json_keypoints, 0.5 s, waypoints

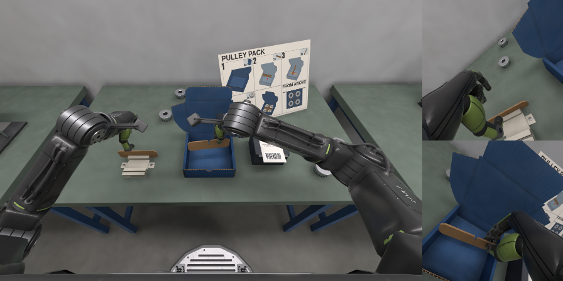R 469 -26 119, -1 10 -99, 100 2 -1, 0, tips 15 39 124, 25 50 125, 8 53 125, -11 43 56, -22 42 51. L 459 249 141, 9 3 -100, -99 -4 -9, 38, tips 15 -10 114, 15 -83 115, 6 -43 74, -10 -41 66, -21 -39 59. Base. Head 0 52. Camera 99 1 581, 62 0 -78, 0 -100 0
{"right": {"points": [470.6, -38.5, 238.4, 459.5, -26.6, 119.0, 479.5, -26.1, 118.9], "thumb": [15.4, 39.2, 124.0], "index": [25.0, 50.3, 125.4], "middle": [7.5, 52.9, 125.0], "ring": [-10.5, 42.9, 56.2], "little": [-22.0, 41.7, 50.8]}, "left": {"points": [448.1, 246.1, 260.5, 430.2, 248.2, 138.3, 488.0, 250.7, 143.7], "thumb": [15.2, -10.3, 113.7], "index": [15.1, -83.2, 115.1], "middle": [6.3, -43.5, 74.4], "ring": [-9.8, -40.7, 65.7], "little": [-21.0, -38.8, 59.3]}, "base": [0.0, 0.0, 0.000], "head": [0.000, 0.900]}

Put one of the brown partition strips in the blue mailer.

{"right": {"points": [471.3, -37.3, 234.3, 460.8, -24.6, 115.0, 480.8, -24.5, 114.9], "thumb": [20.4, 61.2, 115.0], "index": [20.4, 38.2, 119.9], "middle": [6.0, 44.4, 120.7], "ring": [-10.7, 43.1, 56.1], "little": [-21.7, 41.7, 50.7]}, "left": {"points": [457.4, 254.2, 256.4, 428.7, 253.3, 136.3, 487.0, 254.6, 136.6], "thumb": [15.1, -10.1, 113.6], "index": [15.6, -83.6, 114.9], "middle": [6.3, -43.9, 74.3], "ring": [-9.9, -40.7, 65.8], "little": [-20.6, -38.8, 59.3]}}
